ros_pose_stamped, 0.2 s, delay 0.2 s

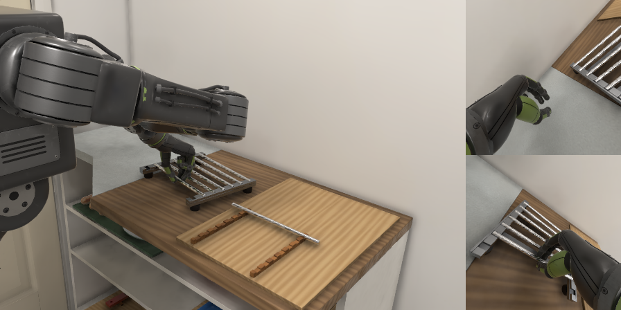R 489 50 37, 7 -2 -100, 98 -21 7, 7, tips 14 34 124, 24 56 125, 7 57 125, -10 43 56, -22 42 51. L 594 283 97, 10 -4 -99, -94 32 -10, 13, tips 15 -32 124, 24 -61 125, 6 -61 125, -10 -41 66, -21 -39 60. Base. Camera -238 -731 524, 72 59 -37, 65 -76 4
right_pose: {position: {x: 0.4891, y: 0.0496, z: 0.0373}, orientation: {x: 0.777, y: 0.628, z: 0.022, w: 0.030}}
right_gripper: {position: 0.0071}
right_thumb: {thumb_x: 0.0145, thumb_y: 0.0343, thumb_z: 0.1243}
right_index: {index_x: 0.0238, index_y: 0.0562, index_z: 0.1252}
right_middle: {middle_x: 0.0066, middle_y: 0.0565, middle_z: 0.1254}
right_ring: {ring_x: -0.0102, ring_y: 0.0426, ring_z: 0.0558}
right_little: {little_x: -0.0218, little_y: 0.0415, little_z: 0.0510}
left_pose: {position: {x: 0.5935, y: 0.2829, z: 0.0967}, orientation: {x: -0.581, y: 0.812, z: -0.045, w: 0.028}}
left_gripper: {position: 0.0135}
left_thumb: {thumb_x: 0.0151, thumb_y: -0.0324, thumb_z: 0.1242}
left_index: {index_x: 0.0238, index_y: -0.0611, index_z: 0.1252}
left_middle: {middle_x: 0.0059, middle_y: -0.0606, middle_z: 0.1252}
left_ring: {ring_x: -0.0099, ring_y: -0.0407, ring_z: 0.0659}
left_little: {little_x: -0.0213, little_y: -0.0392, little_z: 0.0595}
base: {forward: 0.0000, left: 0.0000, turn_left: 0.000}

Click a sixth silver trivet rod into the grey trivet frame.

right_pose: {position: {x: 0.4883, y: 0.0414, z: 0.0627}, orientation: {x: 0.776, y: 0.630, z: 0.022, w: 0.030}}
right_gripper: {position: 0.0124}
right_thumb: {thumb_x: 0.0145, thumb_y: 0.0320, thumb_z: 0.1242}
right_index: {index_x: 0.0237, index_y: 0.0594, index_z: 0.1251}
right_middle: {middle_x: 0.0066, middle_y: 0.0603, middle_z: 0.1252}
right_ring: {ring_x: -0.0102, ring_y: 0.0426, ring_z: 0.0578}
right_little: {little_x: -0.0218, little_y: 0.0415, little_z: 0.0530}
left_pose: {position: {x: 0.5898, y: 0.2761, z: 0.0956}, orientation: {x: -0.583, y: 0.811, z: -0.046, w: 0.030}}
left_gripper: {position: 0.0134}
left_thumb: {thumb_x: 0.0151, thumb_y: -0.0323, thumb_z: 0.1238}
left_index: {index_x: 0.0238, index_y: -0.0603, index_z: 0.1259}
left_middle: {middle_x: 0.0058, middle_y: -0.0607, middle_z: 0.1252}
left_ring: {ring_x: -0.0099, ring_y: -0.0407, ring_z: 0.0653}
left_little: {little_x: -0.0214, little_y: -0.0392, little_z: 0.0589}
